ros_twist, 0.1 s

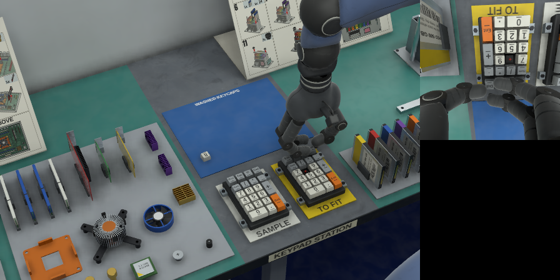R 686 -40 886, 0 0 -100, -2 100 0, 5, tips 0 -17 160, 15 15 160, -15 5 159. Camera -237 438 1964, 67 -19 -72, -31 -95 -3

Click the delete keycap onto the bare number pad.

twist: {linear: {x: 0.003, y: -0.005, z: 0.006}, angular: {x: 0.00, y: 0.00, z: 0.00}}
gripper: {position: 0.007}
thumb: {thumb_x: 0.000, thumb_y: -0.020, thumb_z: 0.000}
index: {index_x: 0.000, index_y: 0.015, index_z: 0.001}
middle: {middle_x: 0.000, middle_y: 0.022, middle_z: 0.000}
